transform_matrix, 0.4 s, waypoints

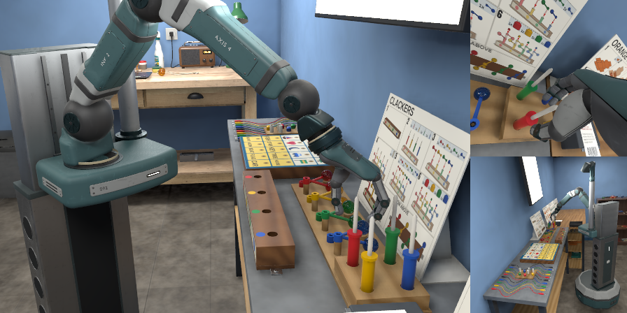R 645 242 153, 0 0 -100, 93 36 0, 46, tips 15 16 124, 24 78 126, 6 77 125. Base. Camera 1101 -461 541, -71 63 -32, 67 74 -2
matrix: -0.360 0.933 -0.002 0.645 0.933 0.360 -0.001 0.242 -0.001 -0.002 -1.000 0.153; gripper: 0.046; thumb: 0.015 0.016 0.124; index: 0.024 0.078 0.126; middle: 0.006 0.077 0.125
base: 0.000 0.000 0.000

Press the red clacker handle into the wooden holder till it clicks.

matrix: -0.360 0.933 0.000 0.645 0.933 0.360 0.000 0.242 0.000 0.000 -1.000 0.104; gripper: 0.033; thumb: 0.015 0.022 0.125; index: 0.024 0.068 0.126; middle: 0.006 0.068 0.125
